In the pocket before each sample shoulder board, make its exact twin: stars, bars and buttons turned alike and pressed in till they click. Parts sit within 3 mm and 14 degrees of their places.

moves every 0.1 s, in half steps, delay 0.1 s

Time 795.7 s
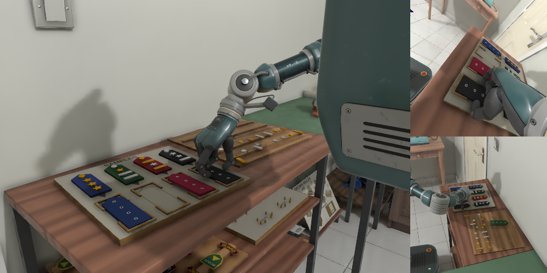C518 R506577419502600499425501434026t515519607i516575608m506545563r490543556l478542550e597500449

Rt500497501i500503500
Rt500497501i499504501m500499504r500498504l501498503
Rt501498501m500499506l500499503
Rm500500507r500498507l501498506
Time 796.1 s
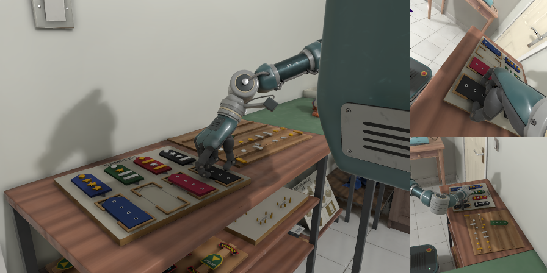C518 R506577419502600499425501434031t515516608i516579609m506544565r490542558l478541552e597500449

R499498497t501499500m500500506l500499503
Ri500499499m500500505l501498503
R499496497m500499504r500500502l501499503
R499496497r500500502
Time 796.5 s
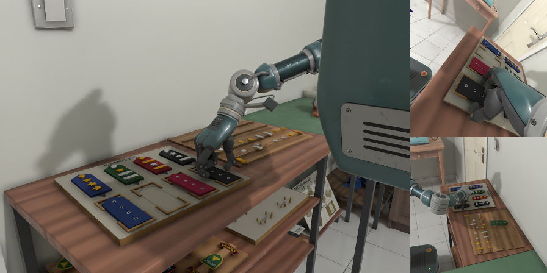C518 R506577419502600499425501434032t516515608i516579609m506544572r490541563l479539557e597500449

R499492497m500500501l500500502
R499490497r500500502
R501484498
R501476498500498500500
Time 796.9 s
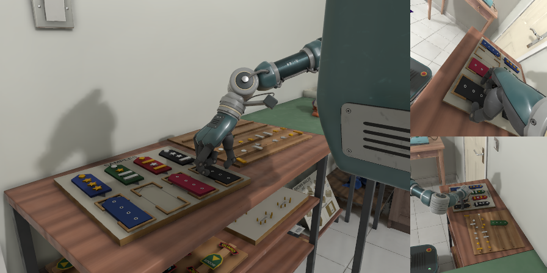C518 R506575419502600499425501434032t516515608i516579609m506543574r490540566l479539559e597500449

R503470499500494500500
R508470502500488500500
R515474507500480500500
R519480512500472500500
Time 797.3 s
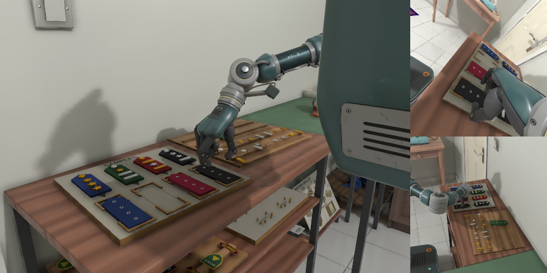C518 R507570420501600499429500429032t516515608i516579609m506543574r490540566l479539559e598498448

R520488513500466500500
R521496515500462500500
R520500517501460498500
R520500517501460498500
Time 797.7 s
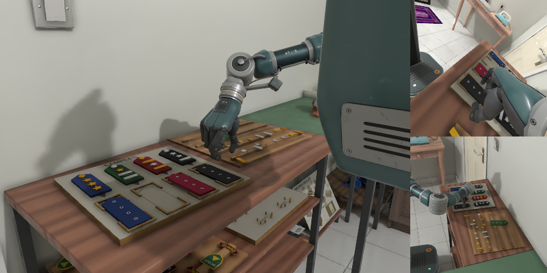C518 R512568423501600499449500414032t516515608i516579609m506543574r490540566l479539559e599499448

R517498518500460500500
R517498518500460500500
R516500519500460500500
R513500520500460500500
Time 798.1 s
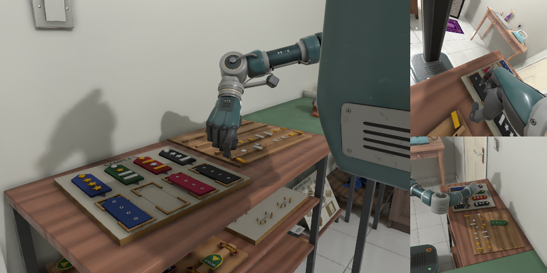C518 R516568428501600500476500403032t516515608i516579609m506543574r490540566l479539559e596500449

R511500521500460500500
R511500521502460501500
R510500522503460499500
R509498524501460498500e467496501
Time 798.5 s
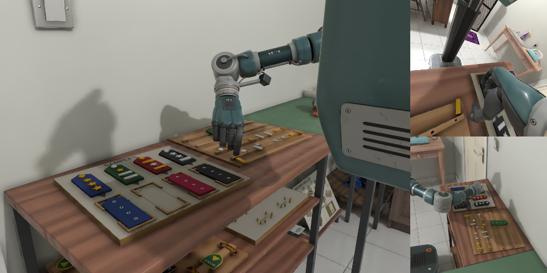C518 R518568432501600500505500400032t516515608i516579609m506543574r490540566l479539559e591500449

R506498525500460500500e467492501
R506500525500460500500
R505500526500462500500
R502498527500460500500
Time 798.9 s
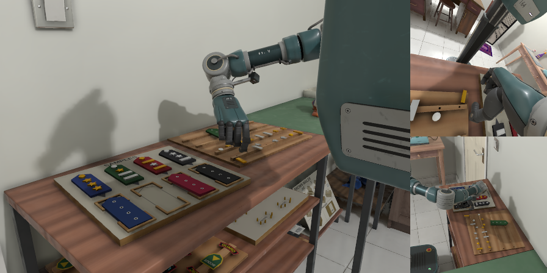C518 R519568438501600500533500406032t516515608i516579609m506543574r490540566l479539559e585499449

R501498529501460498500
R501500529503460499500
R500500531502460501500
R501498533500460500500
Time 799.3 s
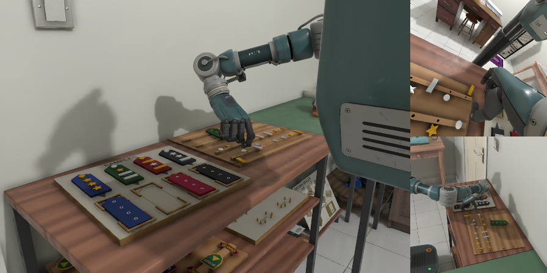C518 R520568445500600501559501419032t516515608i516579609m506543574r490540566l479539559e578499449

R498498534500460500500
R497500536500460500500e467484496
R497500536501460498500e465474492
R496498537503460499500e465470492
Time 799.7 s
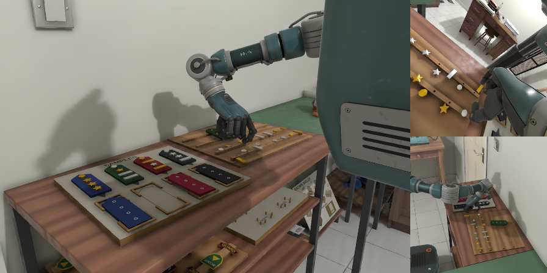C518 R519568453500600500579500439032t516515608i516579609m506543574r490540566l479539559e572498448

R495498539502460501500e469478493
R494498541500460500500e472486492
R495500542500460500500e475496494
R492498544500460500500e478498494
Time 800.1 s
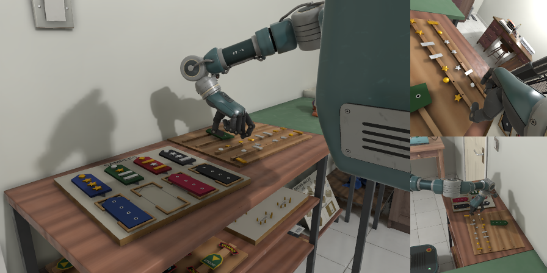C518 R518568463500600500595500468032t516515608i516579609m506543574r490540566l479539559e565493446

R493498545500460500500e483498494
R491498546502460501500
R491498549502460501500
R491500549501460498500
